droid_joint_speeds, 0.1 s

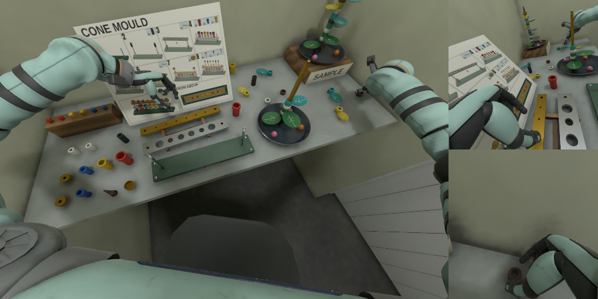R joints 65 55 -45 57 50 -74 135, 723 -480 24, 52 9 -85, 16 -99 0, 21, tips 13 16 105, 13 63 106, 5 36 62. L joints 49 80 -29 114 114 -63 41, 503 222 130, -18 -38 -91, -91 42 0, 21, tips 13 -16 105, 13 -62 105, 5 -37 62. Torso joints 170. Base. Camera 182 9 465, 45 8 -89, 12 -99 -3

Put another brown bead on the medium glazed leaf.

[0.01, -0.08, -0.02, -0.14, -0.07, 0.12, -0.04, 0.74, 0.000, 0.000, 0.000, 0.000, 0.000, 0.000, 0.000, 0.000, 0.000, 0.00, 0.00, 0.00, 0.00, 0.00, 0.00, 0.00, 0.74, 0.000, 0.000, 0.000, 0.000, 0.000, 0.000, 0.000, 0.000, 0.000, 0.000, 0.000, 0.000, 0.00]
